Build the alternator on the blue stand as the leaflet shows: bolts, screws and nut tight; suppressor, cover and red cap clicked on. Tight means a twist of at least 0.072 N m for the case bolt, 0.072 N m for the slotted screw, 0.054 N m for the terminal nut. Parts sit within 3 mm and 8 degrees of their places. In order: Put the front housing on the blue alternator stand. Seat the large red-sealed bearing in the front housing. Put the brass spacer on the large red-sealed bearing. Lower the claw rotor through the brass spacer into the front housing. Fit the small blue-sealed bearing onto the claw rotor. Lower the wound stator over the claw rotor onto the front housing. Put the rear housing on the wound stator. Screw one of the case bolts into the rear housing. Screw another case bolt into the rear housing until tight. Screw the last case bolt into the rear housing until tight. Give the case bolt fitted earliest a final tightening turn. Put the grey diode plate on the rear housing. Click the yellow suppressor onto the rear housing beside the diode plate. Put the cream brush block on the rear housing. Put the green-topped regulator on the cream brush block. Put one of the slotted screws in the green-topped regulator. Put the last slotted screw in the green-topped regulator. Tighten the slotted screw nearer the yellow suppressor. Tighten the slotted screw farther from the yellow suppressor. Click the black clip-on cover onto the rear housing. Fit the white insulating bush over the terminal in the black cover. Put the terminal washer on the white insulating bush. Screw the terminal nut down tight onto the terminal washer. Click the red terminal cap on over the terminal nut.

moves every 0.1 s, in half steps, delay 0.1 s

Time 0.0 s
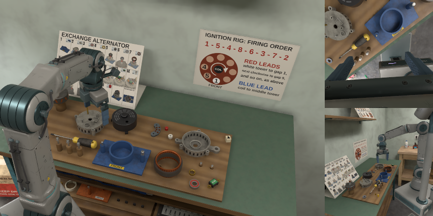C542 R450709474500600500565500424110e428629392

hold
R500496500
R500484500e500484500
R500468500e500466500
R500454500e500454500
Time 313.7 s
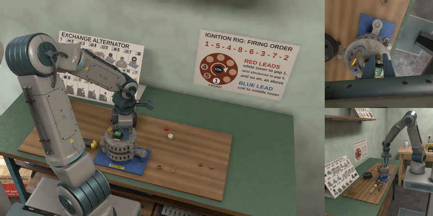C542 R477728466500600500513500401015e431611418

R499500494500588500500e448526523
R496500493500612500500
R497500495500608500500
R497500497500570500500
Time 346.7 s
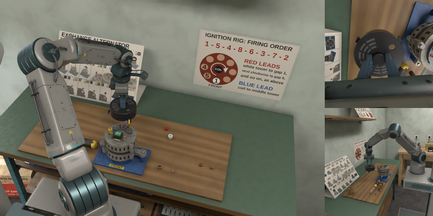C542 R470727511499600501509501400027e423632446

R501408428498430500500e528424405
R501416419498422500500
R500434409500414498500
R501452405500408498500
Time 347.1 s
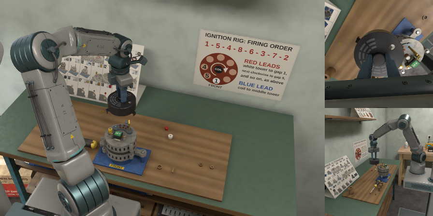C542 R471708496499600501554501416027e429616426

R500474409498412500500
R503492421498424500500
R502510442498442500500
R500524459498458500500
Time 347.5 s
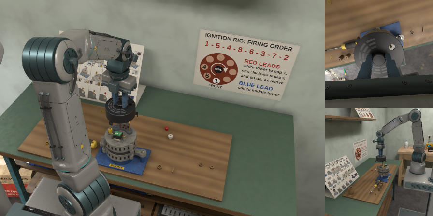C542 R471702478499600501592501462027e447604403

R497538480500478498500
R498546492e469506526
R500540498
R500526500
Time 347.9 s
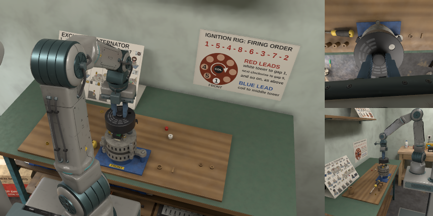C542 R472709473500600500598500480027e449604402

R502512500
hold
hold
hold
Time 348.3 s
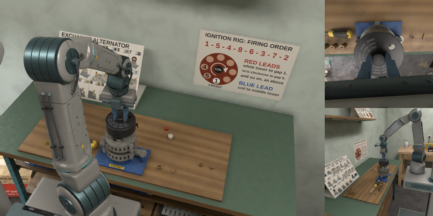C542 R472713473500600500598500480027e446605405

hold
hold
R498502500
R498506500
R498508500
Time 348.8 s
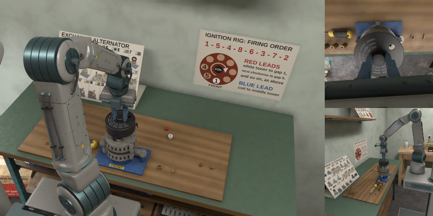C542 R471713473500600500598500480027e446605405

R500510500
R500512498
R500512498
R500512500
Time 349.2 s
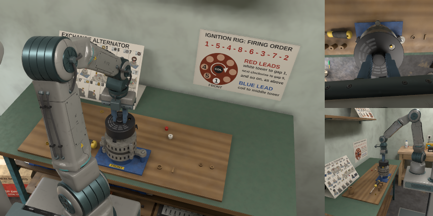C542 R471715473500600500598500480027e444605406

R500512500
R500512500
R500510500
R500510500
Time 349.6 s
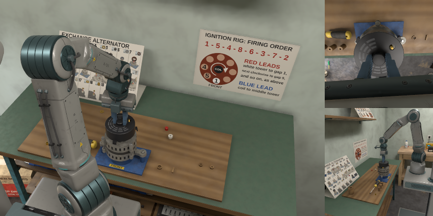C542 R471718473500600500598500480027e443606408

R500512500
R500512500
R502510500
R500510500
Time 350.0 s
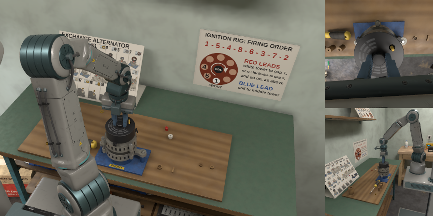C542 R471720473500600500598500480027e442607410

R500512500
R500512500
R502510500
hold
